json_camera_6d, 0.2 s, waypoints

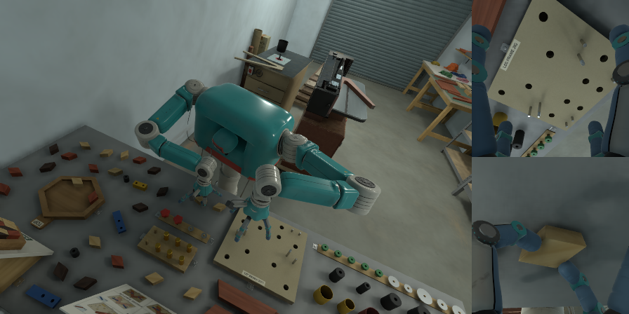R -161 197 1062, -20 73 66, -34 -68 65, 28, tips 0 -20 111, 96 0 109, 0 21 111, -94 0 110. L 46 221 766, -19 73 65, -80 -50 33, 126, tips 0 73 123, 73 0 123, 0 -73 123, -73 0 123. Base. Camera 893, 19 -73 -66
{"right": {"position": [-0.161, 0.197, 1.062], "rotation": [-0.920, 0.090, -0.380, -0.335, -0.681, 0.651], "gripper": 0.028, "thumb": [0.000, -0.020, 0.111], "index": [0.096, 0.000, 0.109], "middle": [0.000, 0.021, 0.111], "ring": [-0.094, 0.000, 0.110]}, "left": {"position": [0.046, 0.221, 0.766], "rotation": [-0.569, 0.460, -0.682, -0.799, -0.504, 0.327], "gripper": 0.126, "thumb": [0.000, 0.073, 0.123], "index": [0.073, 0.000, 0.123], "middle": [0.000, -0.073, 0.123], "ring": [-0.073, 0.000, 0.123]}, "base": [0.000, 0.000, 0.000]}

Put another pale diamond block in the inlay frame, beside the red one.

{"right": {"position": [-0.158, 0.181, 1.047], "rotation": [-0.920, 0.090, -0.380, -0.335, -0.681, 0.651], "gripper": 0.013, "thumb": [0.000, -0.017, 0.109], "index": [0.091, 0.000, 0.113], "middle": [0.000, 0.013, 0.108], "ring": [-0.092, 0.000, 0.112]}, "left": {"position": [0.046, 0.221, 0.766], "rotation": [-0.569, 0.460, -0.682, -0.799, -0.504, 0.327], "gripper": 0.126, "thumb": [0.000, 0.073, 0.123], "index": [0.073, 0.000, 0.123], "middle": [0.000, -0.073, 0.123], "ring": [-0.073, 0.000, 0.123]}, "base": [0.000, 0.000, 0.000]}
